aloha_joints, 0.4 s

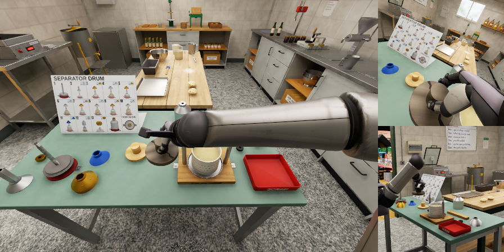R joints 145 27 61 121 -89 -38 104, 413 110 220, -4 47 -88, 100 10 0, 31, tips 13 17 104, 21 59 105, 5 62 105, -8 36 47. Torso joints 722. Base. Camera 127 12 554, 75 4 -66, 5 -100 1
[2.531, 0.463, 1.056, 2.119, -1.548, -0.663, 1.821, 0.39, 0.013, 0.017, 0.104, 0.021, 0.059, 0.105, 0.005, 0.062, 0.105, -0.008, 0.036, 0.047, 0.722, 0.000, 0.000, 0.000]

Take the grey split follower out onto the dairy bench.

[2.270, 0.260, 0.985, 2.075, -2.094, -0.601, 2.263, 0.20, 0.017, 0.056, 0.086, 0.018, 0.040, 0.099, 0.005, 0.041, 0.097, -0.008, 0.035, 0.047, 0.723, 0.000, 0.000, 0.000]
